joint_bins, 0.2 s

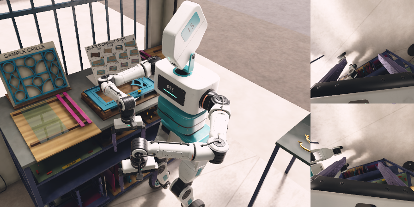R joints 85 10 -74 92 84 -100 16, 433 27 127, 4 8 -100, 91 -42 0, 127. L joints 94 40 -87 78 97 -95 -78, 536 234 129, -4 -8 -100, 89 -45 0, 127. Torso joints 369. Base. Camera 963 788 1123, -53 -58 -61, -76 65 4

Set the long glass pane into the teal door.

128 128 128 128 128 128 128 253 128 128 128 128 128 128 128 253 128 176 128 127
